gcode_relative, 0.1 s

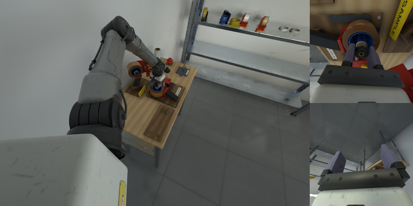R 596 -165 423, 7 10 -99, -98 -16 -8, 94. L 229 729 106, 0 0 -100, -74 68 0, 34. Base. Head 86 54. Camera 165 73 788, 4 58 -81, 100 -7 0

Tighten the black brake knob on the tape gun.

T2 G91 G1 X0.0 Y0.0 Z0.0 A0.0 B0.0 C0.5 S48.8
